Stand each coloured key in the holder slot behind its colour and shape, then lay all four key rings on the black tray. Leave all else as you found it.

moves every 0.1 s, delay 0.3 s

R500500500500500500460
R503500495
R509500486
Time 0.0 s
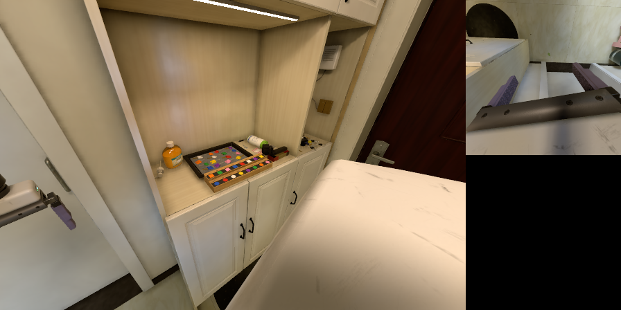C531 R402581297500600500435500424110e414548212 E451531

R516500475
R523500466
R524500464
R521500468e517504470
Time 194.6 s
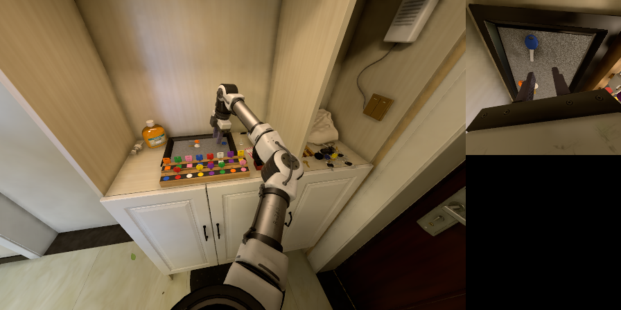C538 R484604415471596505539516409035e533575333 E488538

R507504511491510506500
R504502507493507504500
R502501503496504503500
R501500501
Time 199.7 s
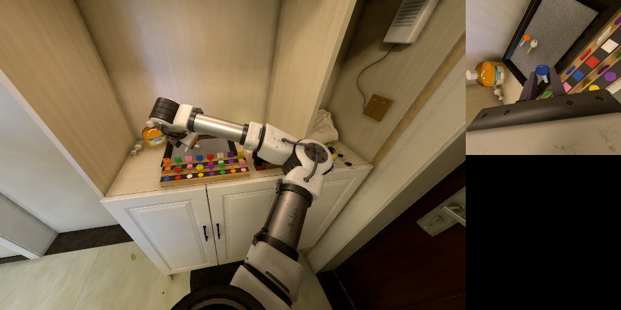C538 R456588378497575566588533467026e546560324 E488538

R481507477514489491500
R482509479514489490500
R482511481514489490500
R484512483514489490500
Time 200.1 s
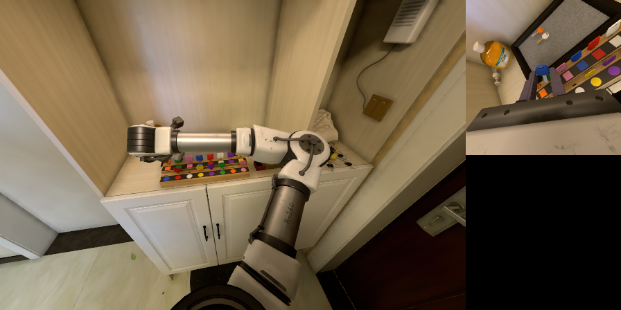C538 R449589370495562578595526485026e542555324 E488538

R486512485514489490500
R489511487513490491500
R491510490512491492500
R494509494509493493500
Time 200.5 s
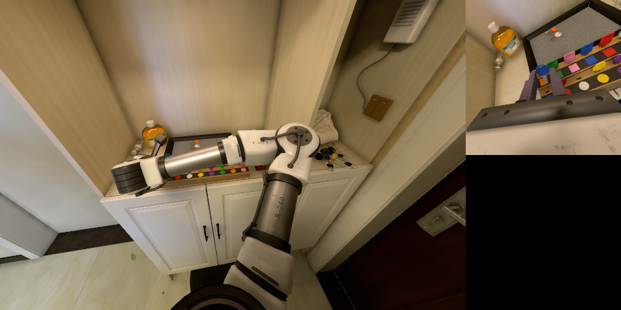C538 R442594363490546588599513504026e536551326 E488538

R497507497506495495500
R499504499503497498500
hold
hold
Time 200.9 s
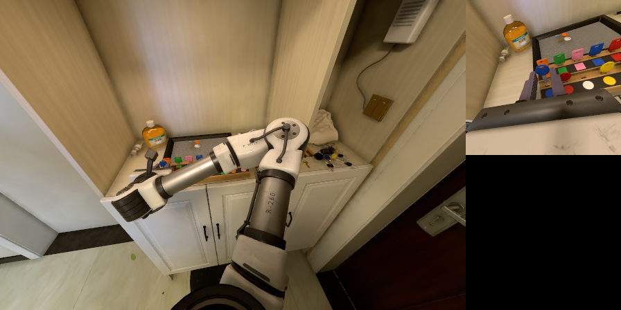C538 R439597360484535592599502516026e532550327 E488538

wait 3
R499500501
R499500501501500499500
hold
R500500500500500500500
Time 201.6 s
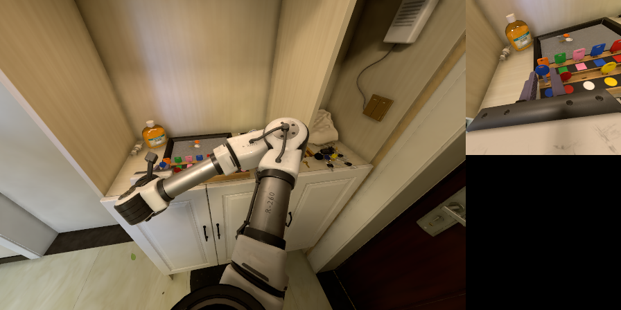C538 R439598360483534592599502517026e532550327 E488538

hold
hold
R501503500
R501505499500500501500
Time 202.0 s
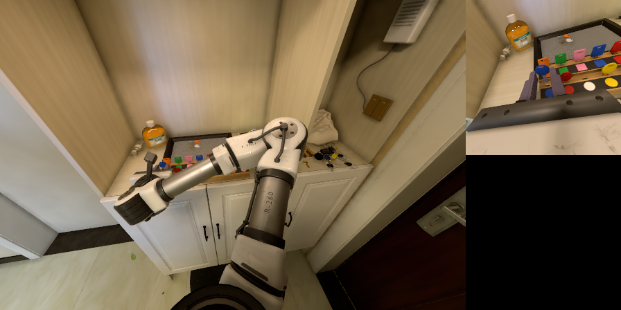C538 R439598360484534593599501517026e532550327 E488538

R501506499
R500504499
R500504500
R500505500
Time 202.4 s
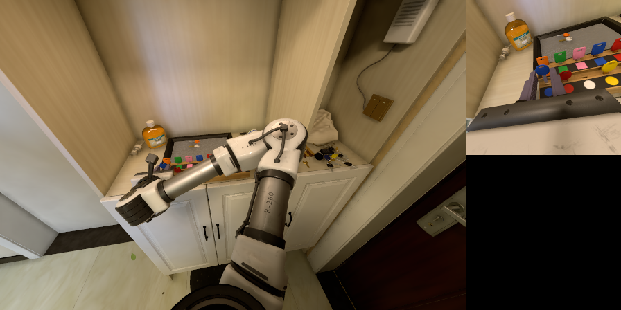C538 R439599360483534593599502517026e532551327 E488538

R500507500
R500508500
R500509500
R500509500
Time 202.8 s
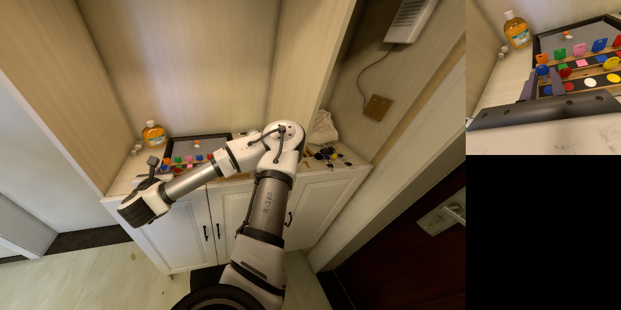C538 R439601360483534593599502517026e532552328 E488538

R500508500e497501501
R500505500
hold
R500501500
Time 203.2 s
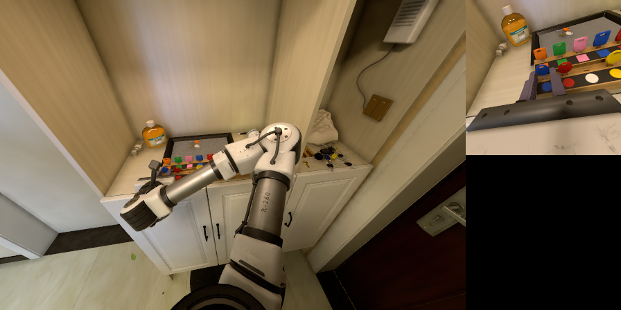C538 R439605360483534593599502517026e531554329 E488538

hold
hold
R500500500500500500510
R500500500500500500509
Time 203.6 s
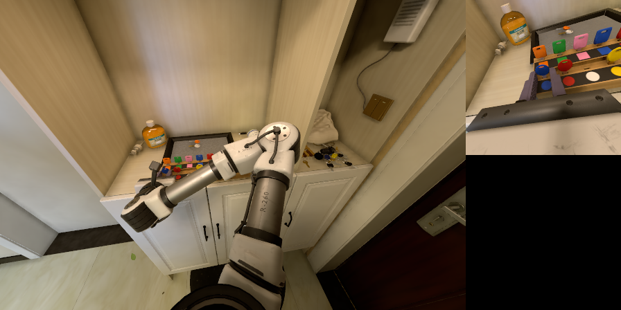C538 R439605360483534593599502517026e530553329 E488538

hold
hold
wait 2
R500499500
R500496500498500499500
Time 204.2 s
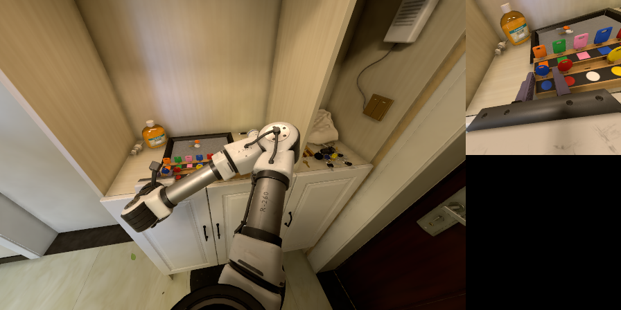C538 R439605360483534593599502517035e530553329 E488538

R500493500495500499500
R500488500490500498500
R500484501486500498500e515500493
R500480503483500497500e516508496
R500480505482500498500e512507497
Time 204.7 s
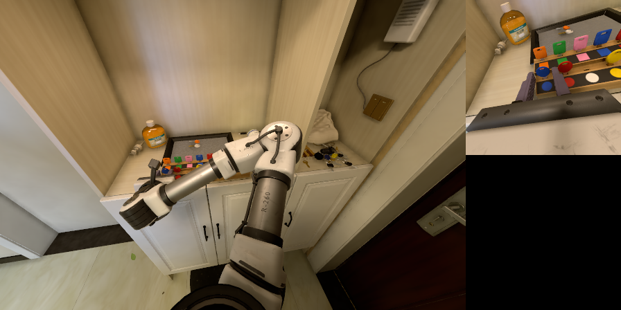C538 R439603360484541590599502517035e533552328 E488538

R500482507483504502500
R501485509485508506500
R502489513486511509500
R503493516486511509500
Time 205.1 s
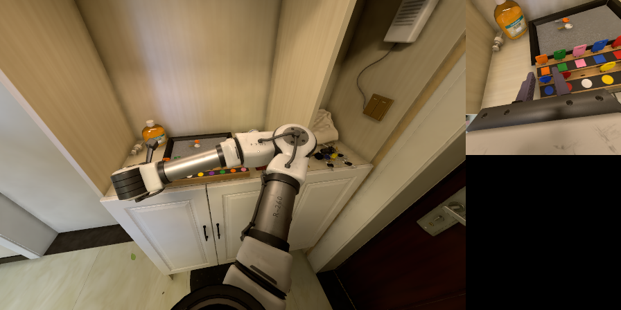C538 R439596361486559579599503516035e537553326 E488538

R505496517486511509500
R505498518487511509500
R506499520487512509500
R506501521486512509500
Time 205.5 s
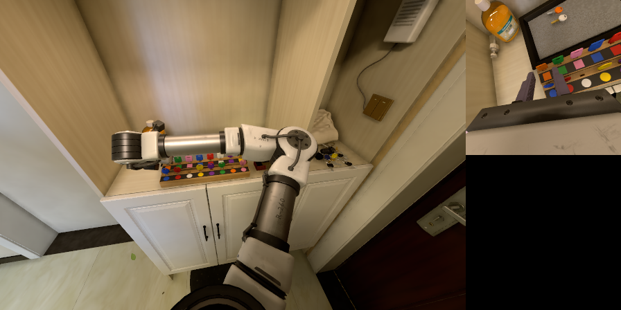C538 R441591367489575566598517497035e537557327 E488538

R507503522486511509500e499504501
R507504522487511509500
R508504523487511508500
R507506523486511509500
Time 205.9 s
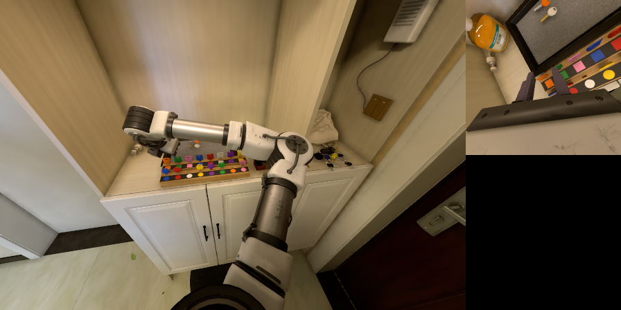C538 R443591375489584553594526479035e537560328 E488538

R507507524486511509500
R507508524487512509500
R507508524487511509500
R508508523487511509500
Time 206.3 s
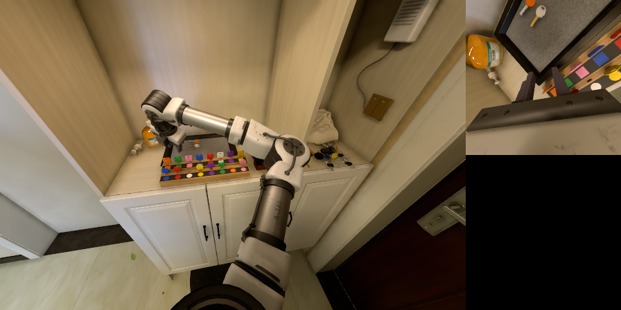C538 R446594385484592536584532456035e536564330 E488538

R508508523487511509500
R507509523487511508500
R507510523486511508500
R507509523486512509500
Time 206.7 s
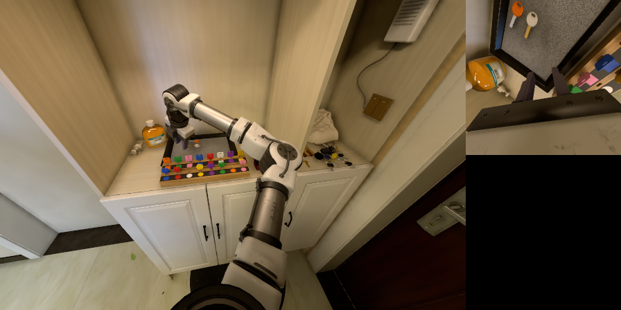C538 R449597394478595523573532440035e533569332 E488538

R507509522487512509500
R507508521487511509500
R507508519487511509500
R506508519487511509500
